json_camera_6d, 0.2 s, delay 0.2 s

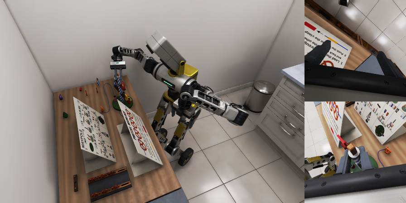R -245 -168 1388, 5 100 -8, -100 5 -5, 21. L 164 103 1060, 0 70 72, 72 49 -48, 110. Base. Camera 1147, -1 -70 -72
{"right": {"position": [-0.245, -0.168, 1.388], "rotation": [0.041, -0.085, -0.995, -0.998, 0.046, -0.045], "gripper": 0.021}, "left": {"position": [0.164, 0.103, 1.060], "rotation": [0.690, -0.521, 0.503, 0.724, 0.492, -0.484], "gripper": 0.110}, "base": [0.000, 0.000, 0.000]}

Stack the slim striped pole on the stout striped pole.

{"right": {"position": [-0.245, -0.166, 1.390], "rotation": [0.048, -0.088, -0.995, -0.998, 0.040, -0.052], "gripper": 0.036}, "left": {"position": [0.165, 0.103, 1.060], "rotation": [0.690, -0.521, 0.503, 0.724, 0.492, -0.483], "gripper": 0.110}, "base": [0.000, 0.000, 0.000]}
